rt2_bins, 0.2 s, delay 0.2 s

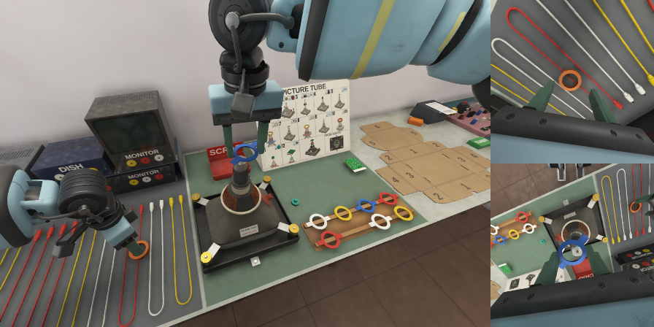R 484 -2 316, -1 0 -100, -19 98 0, 51. L 413 300 60, 0 1 -100, 67 74 1, 67. Base. Head 0 44. Camera 195 0 556, 72 0 -70, -1 -100 0

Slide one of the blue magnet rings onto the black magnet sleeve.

0 128 129 127 127 127 128 165 128 128 128 128 128 128 101 128 128 128 128 128
